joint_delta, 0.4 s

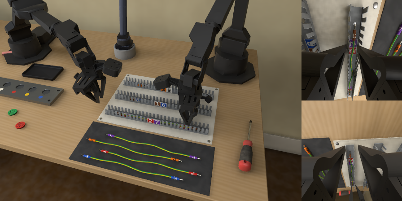R joints 54 48 47 6 78 -31, 386 20 56, -1 17 -99, -100 9 3, 26. L joints 25 11 116 -4 44 -70, 417 317 29, 16 -3 -99, 98 -11 16, 21. Camera 941 306 566, -74 -15 -66, -18 98 -2

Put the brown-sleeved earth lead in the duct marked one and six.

R500500500500500500501 L501517509500480503487
